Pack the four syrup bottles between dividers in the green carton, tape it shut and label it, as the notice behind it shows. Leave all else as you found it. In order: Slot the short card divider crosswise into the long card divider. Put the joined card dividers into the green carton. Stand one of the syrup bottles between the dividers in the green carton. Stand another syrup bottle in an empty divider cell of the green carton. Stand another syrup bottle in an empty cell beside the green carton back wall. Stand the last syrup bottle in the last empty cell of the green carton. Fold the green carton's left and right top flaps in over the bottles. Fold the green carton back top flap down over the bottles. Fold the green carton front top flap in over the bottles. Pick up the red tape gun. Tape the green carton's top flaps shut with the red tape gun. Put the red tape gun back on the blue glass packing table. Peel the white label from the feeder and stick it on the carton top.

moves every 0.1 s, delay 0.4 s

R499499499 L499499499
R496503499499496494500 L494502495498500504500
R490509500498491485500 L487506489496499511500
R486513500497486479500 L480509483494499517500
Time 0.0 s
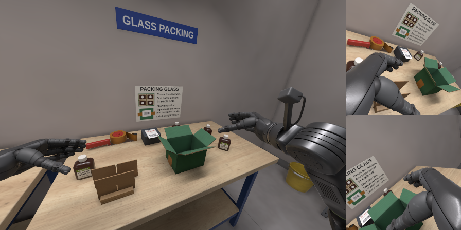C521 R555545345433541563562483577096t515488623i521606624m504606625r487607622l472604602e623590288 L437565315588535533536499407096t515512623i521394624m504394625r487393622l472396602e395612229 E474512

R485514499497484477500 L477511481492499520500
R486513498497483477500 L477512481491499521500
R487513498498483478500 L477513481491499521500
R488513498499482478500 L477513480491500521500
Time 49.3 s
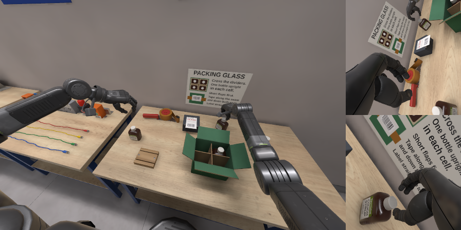C541 R593634398522594525488477597038t515520625i524573626m507573626r490540566l478539560e584600285 L448594361506594534410520461022t515472624i523435626m506435625r490459566l479460559e377562276 E513540

hold
hold
hold
hold
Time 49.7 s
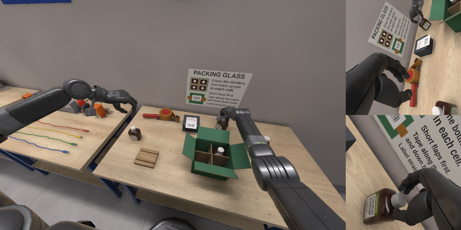C541 R594642399522594525488477597038t515520625i524573626m507573626r490540566l478539560e582598286 L448594361506594534410520461022t515472624i523435626m506435625r490459566l479460559e377562276 E513540

hold
hold
R500499499
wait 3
Rt500506500i500494500m500494500
hold
Ri500494500m500494500
Rt500500499i500494500m500494500
Ri500494500m500494500
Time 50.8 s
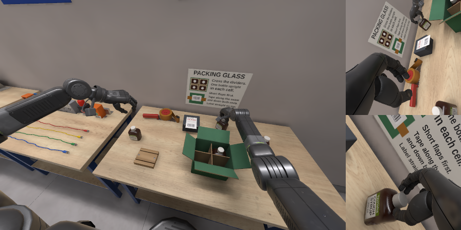C541 R594643400522594525488477596038t515520625i524573626m507573626r490540566l478539560e582598287 L448594361506594534410520461022t515472624i523435626m506435625r490459566l479460559e377562276 E513540

Rt500502499i500498499m500499499
Rt501511498i499497498m500497498r500500499l500500499
Rt502520496i499494498m499494497r500500497l501500497
Rt502523494i499490497m499490496
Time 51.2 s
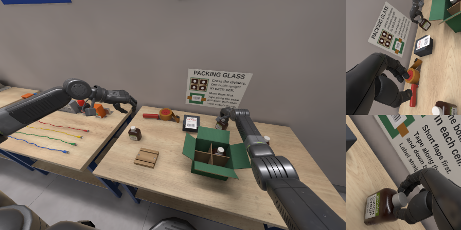C541 R594643400522594526488477596028t515523624i524566626m507566626r490540566l478539560e582598287 L448594361506594534410520461022t515472624i523435626m506435625r490459566l479460559e377562276 E513540

Ri499489497m499489496r500500497
R500492498i498488496m500488495r500500497l501500498
R500480498l501500498
R496465494501497500500r500500497l500500498
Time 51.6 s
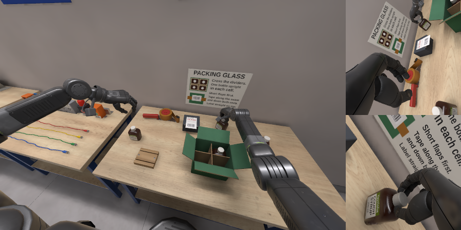C541 R594643400522594525488477597025t515526624i524566625m506566626r490540564l479539558e582598287 L448594361506594534410520461022t515472624i523435626m506435625r490459566l479460559e376562276 E513540

R490452486501493500500i498489497r500500497l500500498
R485448478500489500500
R482447475500488500500m499490496r500501498l500501498
R481447475500488501500
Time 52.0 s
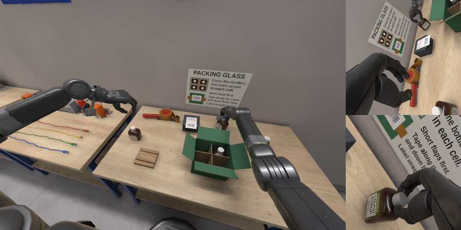C541 R593639399522594525488477597024t516525624i524565625m506565625r490540561l479539555e582598286 L448594361506594534410520461022t515472624i523435626m506435625r490459566l479460559e376562276 E513540

R481450475500488501500
R479451473500487500500t501521494r499501499l500501498
R477454470500487500500
R474459466500487501500
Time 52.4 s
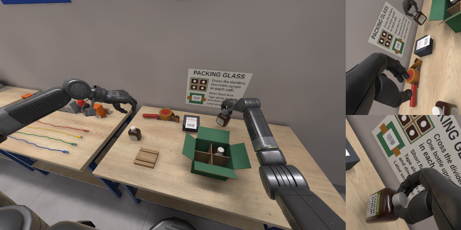C541 R587619391518594529474476594024t516525624i524565625m506565625r491540558l479540553e588602282 L448594361507594534410520461022t515472624i523435626m506435625r490459566l479460559e376562276 E513540

R472464463500487501500t500521494r500502499
R470468460500487501500
R468472459499488501500
R467479458499488501500
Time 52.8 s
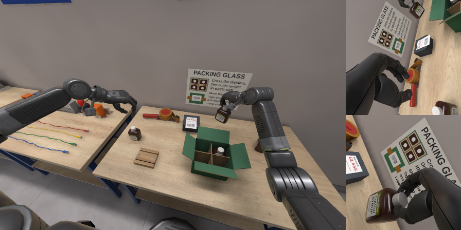C541 R578602381513594532458476588024t516525624i523565625m506565625r490541557l478541551e592602280 L448594361507594534410520461022t515472624i523435626m506435625r490459566l479460559e376562276 E513540

R465486457499486500500
R467498457500485500500
R469512460500485501500
R473528465499486501500
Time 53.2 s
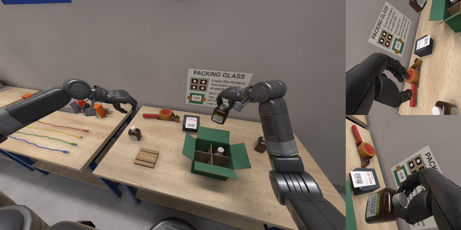C541 R566591365507594533444476579024t515525624i523565625m506565625r490543556l478541551e594603278 L448594361507594534410520461022t515472624i523435626m506435625r490459566l479460559e376562276 E513540

R478538471499486501500
R484538478500488500500
R488532484500491500500
R493519490500495501500
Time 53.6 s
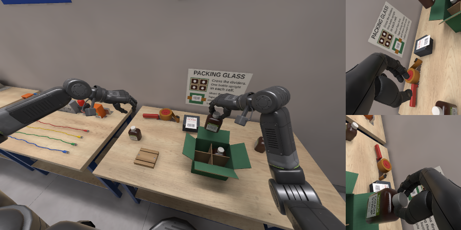C541 R552592349501594534429476567024t515525624i523565625m506565625r490543556l478541551e594608274 L448594361507594534410520461022t515472624i523435626m506435625r490459566l479460559e377562276 E513540

R497508494
hold
hold
hold
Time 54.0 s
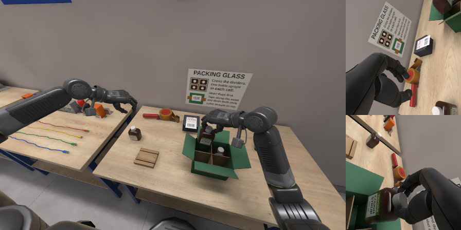C541 R546607341496594534420477556024t515525624i523565625m506565625r490543556l478541551e594618264 L448594361506594534410520461022t515472624i523435626m506435625r490459566l479460559e376562276 E513540

R500507499497500498500
R500517499494499497500
R500523499
R500524499
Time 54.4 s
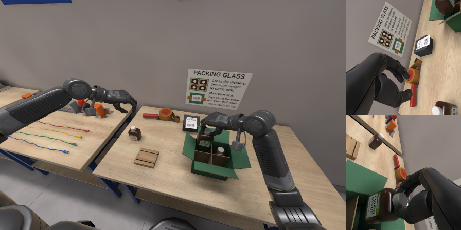C541 R545608341495594534420476555024t515525624i523565625m506565625r490543556l478541551e594620262 L448594361506594534410520461022t515472624i523435626m506435625r490459566l479460559e377562276 E513540

R501528498
R501533498
R501535498
R500536499
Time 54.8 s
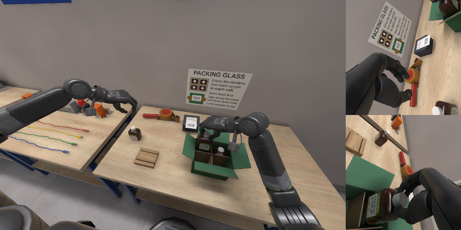C541 R545616341497596528419481556024t515525624i523565625m506565625r490543556l478541551e594620262 L448594361506594534410520461022t515472624i523435626m506435625r490459566l479460559e377562276 E513540

R501529499
R501522498
R501515498t500522494m500491497l500501500e495506492
R501513498
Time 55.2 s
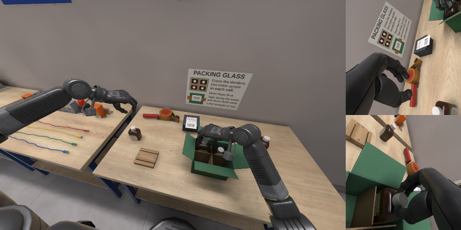C541 R545630341497596528419481556024t515525624i523565625m506565625r490543556l478541551e593625255 L448594361506594534410520461022t515472624i523435626m506435625r490459566l479460559e377562276 E513540

R500507499
hold
hold
hold
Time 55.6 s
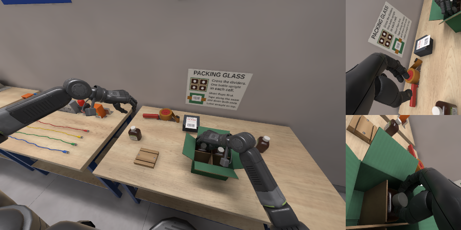C541 R545640340497596528419481556024t514525624i523565625m506565625r490543556l478542551e592628250 L448594361506594534410520461022t515472624i523435626m506435625r490459566l479460559e377562276 E513540

R501500499t501511497i499495498m500495498
Rt500501500i500499500m500499500
Rt500499500i500501500m500501500
R501497499t500499500i500502500m500502500
R501485499t500499500i500502500m500503500
R503471500500501500500t500499500i500502500
R512461501500502500500t500499500i500502500
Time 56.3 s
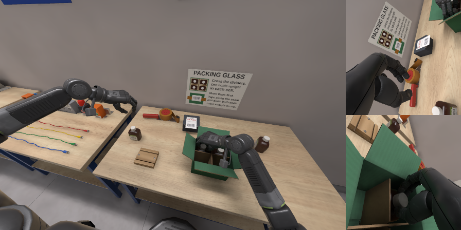C541 R545641341497596529419481556026t513524624i523565625m506565625r490543556l478542551e591629249 L448594361506594534410520461022t515472624i523435626m506435625r490459566l479460559e377562276 E513540

R523458502500502500500t501500500i500502500m500501500r500499502l500499502
R532457504500503500500t501501500i500502500r500497504l500499503
R537458505500504500500r500498506l501498506
R540461505500505500500r500499504l501499503
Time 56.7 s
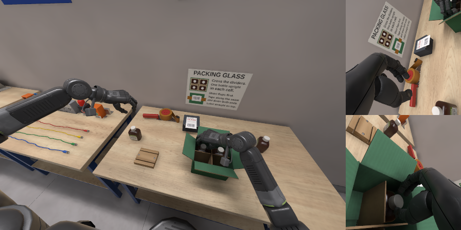C541 R545636341497596529419481556030t513522625i523567625m506569625r490543556l478542551e592628251 L448594361506594534410520461022t515472624i523435626m506435625r490459566l479460559e377562277 E513540

R542462505500506500500t501501500l501498503e516481511
R545469506500510500500r500500502l501499503
R548478506500514500500
R551491507501519500500r500500502l500500502
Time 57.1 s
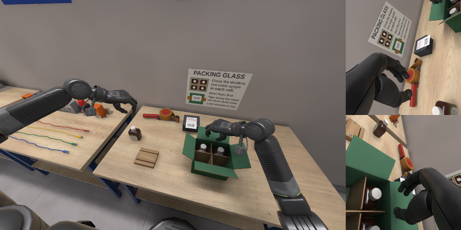C541 R556619342499596529422481559031t514523625i523569625m506569626r490540560l478541554e599621257 L448594361506594534410520461022t515472624i523435626m506435625r490459566l479460559e377562276 E513540

R552501506501522500500r500500502l500500502
R551511506501524499500r500500502l500500501
R549516506501525499500
R546519507502525499500r500500501
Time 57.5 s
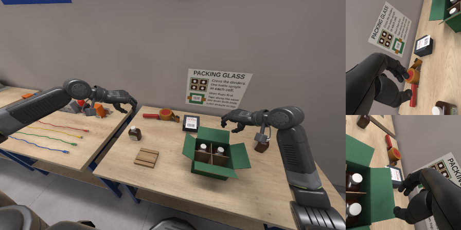C541 R574607345503596529430481569031t515523625i523570625m506569626r490540563l479539558e605614259 L448594361507594534410520461022t515472624i523435626m506435625r490459566l479460559e377562276 E513540

R546519507502526499500e496509491
R546519507502525499500
R546519507501525499500
R547520507501525499500
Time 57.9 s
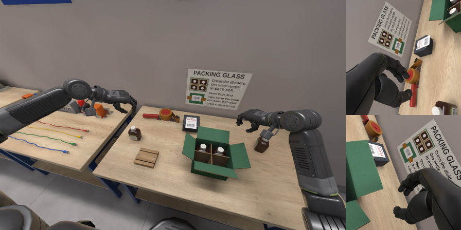C541 R594610349512595527455480587031t515524625i523570625m506569626r490540565l479539560e609614254 L448594361506594534410520461022t515472624i523435626m506435625r490459566l479460559e376562276 E513540

R546519507502526499500
R546519507502526499500
R543518507501524499500
R537515506501520499500
